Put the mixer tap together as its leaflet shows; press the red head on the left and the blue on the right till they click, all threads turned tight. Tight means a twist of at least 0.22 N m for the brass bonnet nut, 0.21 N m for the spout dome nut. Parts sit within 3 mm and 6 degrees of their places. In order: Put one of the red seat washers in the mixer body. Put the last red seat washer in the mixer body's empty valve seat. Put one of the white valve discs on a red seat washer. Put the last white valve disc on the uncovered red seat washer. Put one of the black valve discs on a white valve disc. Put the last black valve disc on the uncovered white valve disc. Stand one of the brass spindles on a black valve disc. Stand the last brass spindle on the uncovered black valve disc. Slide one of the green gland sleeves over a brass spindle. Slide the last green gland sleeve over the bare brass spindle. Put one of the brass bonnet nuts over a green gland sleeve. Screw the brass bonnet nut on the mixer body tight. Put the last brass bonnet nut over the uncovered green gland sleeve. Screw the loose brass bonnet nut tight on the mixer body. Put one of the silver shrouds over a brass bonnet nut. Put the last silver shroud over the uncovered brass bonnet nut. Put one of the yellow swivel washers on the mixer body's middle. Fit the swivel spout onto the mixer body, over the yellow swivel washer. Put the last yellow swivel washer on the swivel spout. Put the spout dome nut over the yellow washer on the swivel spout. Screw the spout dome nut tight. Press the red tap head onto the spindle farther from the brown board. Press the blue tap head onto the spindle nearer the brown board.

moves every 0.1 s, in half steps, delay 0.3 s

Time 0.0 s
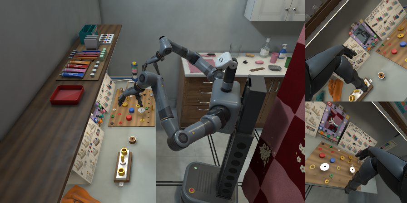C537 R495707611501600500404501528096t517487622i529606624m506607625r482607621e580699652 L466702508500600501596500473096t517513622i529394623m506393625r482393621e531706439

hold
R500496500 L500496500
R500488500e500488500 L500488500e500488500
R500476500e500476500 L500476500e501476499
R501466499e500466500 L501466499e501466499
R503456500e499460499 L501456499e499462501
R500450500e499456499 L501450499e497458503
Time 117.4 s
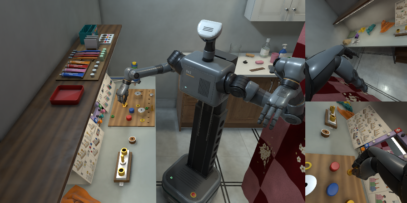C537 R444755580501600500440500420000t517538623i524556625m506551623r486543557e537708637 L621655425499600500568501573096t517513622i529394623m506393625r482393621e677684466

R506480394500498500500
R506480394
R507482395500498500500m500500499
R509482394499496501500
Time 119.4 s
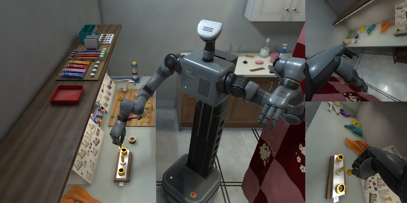C537 R452744466500600500446500416000t517538623i524556625m506551624r486543557e487724572 L621655425499600500568501573096t517513622i529394623m506393625r482393621e677684466

R504550441
R502548467
R502538487
R499522499
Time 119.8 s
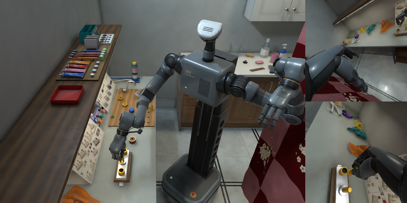C537 R454752447500600501447501415000t517538623i524556625m506551624r486543557e487721555 L621655425499600500568501573096t517513622i529394623m506393625r482393621e677684466

Rt501505499i499493498m500500499
hold
hold
Rt502507498
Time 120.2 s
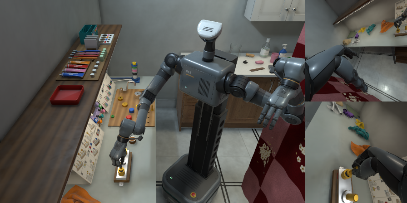C537 R454758444500600500447500415000t517538623i524556625m506551623r486543557e489721551 L621655425499600500568501573096t517513622i529394623m506393625r482393621e677684466

hold
hold
R503502503497500497500
R504506504493500496500
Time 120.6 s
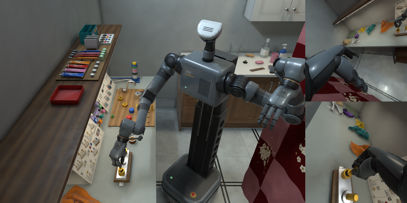C537 R454758444500600500447500415000t517537624i524556625m506551623r486543557e489721551 L621655425499600500568501573096t517513622i529394623m506393625r482393621e677684466

R503508503
R501508501
R500506500
R499506499
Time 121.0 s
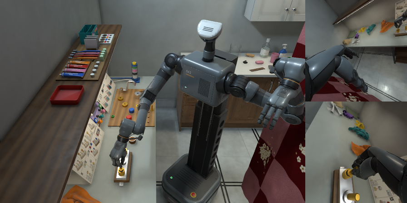C537 R454760444502600497447498415000t517537623i524556625m506551623r486543557e490722553 L621655425499600500568501573096t517513622i529394623m506393625r482393621e677684466

R497506500
R497506500m500500501
R497508500
R500510500
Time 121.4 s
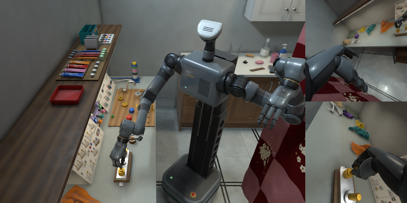C537 R454761444502600497447498415000t517537623i524556625m506551623r486543557e490722553 L621655425499600500568501573096t517513622i529394623m506393625r482393621e677684466

R500506500
R500502500
hold
hold
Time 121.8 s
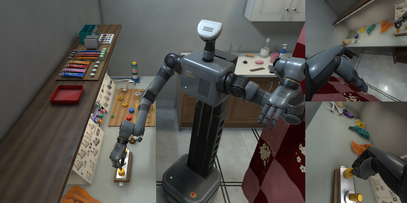C537 R454763444502600497447498415000t517537623i524556625m506551624r486543557e491722553 L621655425499600500568501573096t517513622i529394623m506393625r482393621e677684466

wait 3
R500504500
R501510501
R501512501
R500508500499500499500
R500504500
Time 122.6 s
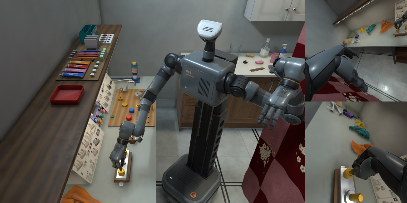C537 R454764444502600497447498415000t517537623i524556625m506551624r486543557e491722552 L621655425499600500568501573096t517513622i529394623m506393625r482393621e677684466

hold
hold
Rt501505499i500495498
R500502500t500502499i500498499
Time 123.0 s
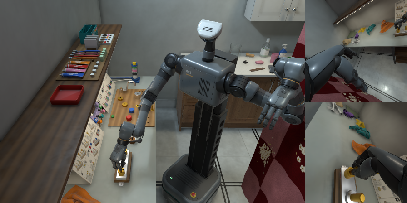C537 R454765444502600496447498415000t517537623i524556625m506551624r486543557e491723553 L621655425499600500568501573096t517513622i529394623m506393625r482393621e677684466

Rt500499500i500501500
Rt500499500i500501500m500502500
Rt500498500i500502500m500503500
Rt500498500i500502500m500504500
Rt500494500i501507500m500509501r500499502
Rt500490500i501511500m500514501r500499505
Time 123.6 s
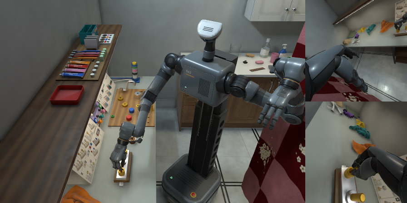C537 R454765444502600496447498415002t517536624i524557625m506552624r486543557e491723553 L621655425499600500568501573096t517513622i529394623m506393625r482393621e677684466

Rt500492500r500499505
Ri500505499r500499506
Rr500499505
Rm500501500r500499504
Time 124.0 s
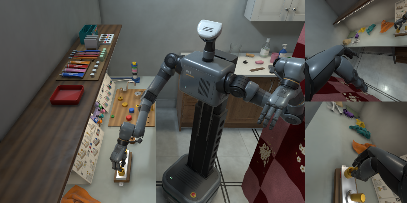C537 R454765444502600496447498415020t517528624i525566625m506563624r487542560e491723553 L621655425499600500568501573096t517513622i529394623m506393625r482393621e677684466

hold
hold
hold
R499486501
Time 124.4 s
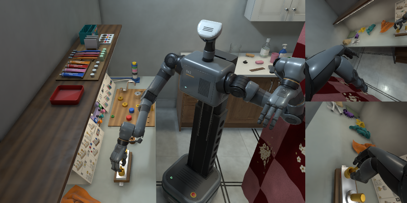C537 R454765444502600496447498415026t516525624i525569624m506568625r487540566e491723553 L621655425499600500568501573096t517513622i529394623m506393625r482393621e677684466

R500468503
R504450518501498501500
R509444538501494501500
R515456567500490500500
R517472592500488500500
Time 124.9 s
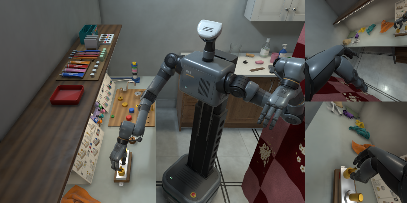C537 R454761445502600496448498415026t516525624i525569624m506568625r487540566e490723554 L621655425499600500568501573096t517513622i529394623m506393625r482393621e677684466

R518486605500486500500i500499500
R517494606501484499500
R517502606503484500500
R514504606503484500500
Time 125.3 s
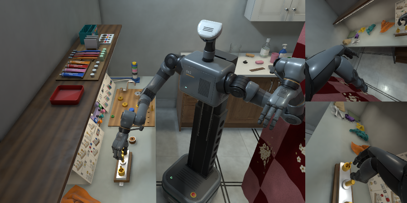C537 R457752460501600496454497411026t516525624i525569624m506568625r487540566e490725571 L621655425499600500568500573096t517513622i529394623m506393625r482393621e677684466

R513508608503482500500
R513510608501482499500
R511510606501484499500
R511512606501484501500
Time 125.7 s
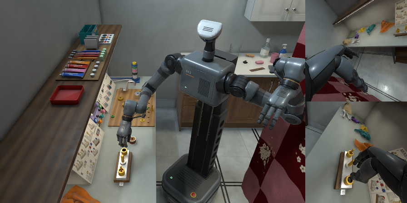C537 R460752483501600497465498406026t516525624i525568624m506568625r487540566e493724594 L621655425499600500568500573096t517513622i529394623m506393625r482393621e677684466

R513514605501484501500
R516514605503484500500
R517514603501484499500
R517516603501484499500
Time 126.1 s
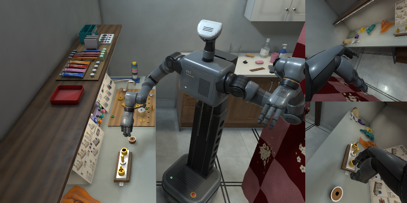C537 R463754506501600497477498403026t516525624i525568624m506568625r487540566e500717616 L621655425499600500568501573096t517513622i529394623m506393625r482393621e677684466

R518516602503486500500
R521516602503486500500
R524516602503486500500
R526516601501486501500e569450545
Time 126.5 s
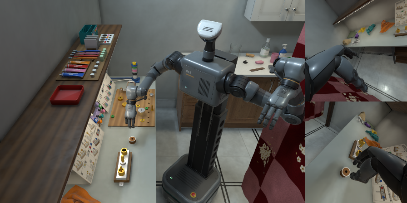C537 R466757529501600498488498401026t516525624i525568624m506568625r487540566e510705634 L621655425499600500568501573096t517513622i529394623m506393625r482393621e677684466

R528518601500488500500
R533516599501488499500
R535516599503488500500e580470517
R538516597503488500500e599502499
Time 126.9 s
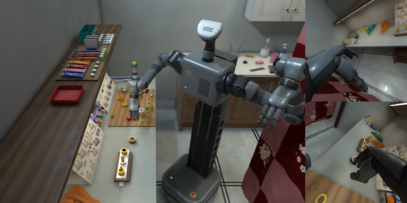C537 R471760548500600499497499400026t516525624i525568624m506568625r487540566e521696642 L621655425499600500568501573096t517513622i529394623m506393625r482393621e677684466

R540516595503488500500e611522485
R544514594503490500500e608528470
R547514594501490499500e602528462
R548516590501490499500e591530453
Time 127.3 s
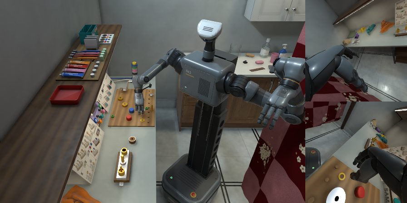C537 R479764572500600499507499400026t516525624i525568624m506568625r487540566e546692645 L621655425499600500568501573096t517513622i529394623m506393625r482393621e677684466

R547516580501492499500e576530452
R542512566501494499500e560524456
R532510547e540524461
R519508529e526522469
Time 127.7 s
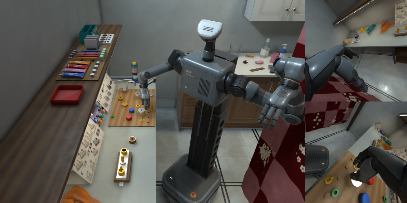C537 R489767592500600499514499401026t516525624i525568624m506568625r487540566e567697636 L621655425499600500568501573096t517513622i529394623m506393625r482393621e677684466

R510506513e510516482
hold
hold
hold
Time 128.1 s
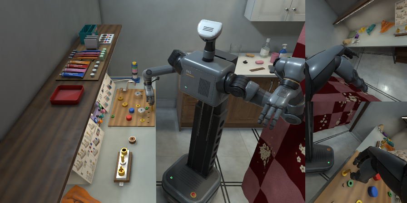C537 R495768601500600499516499401026t516525624i525568624m506568625r487540566e573701630 L621655425499600500568501573096t517513622i529394623m506393625r482393621e677684466

hold
hold
hold
R501506499
R504512499
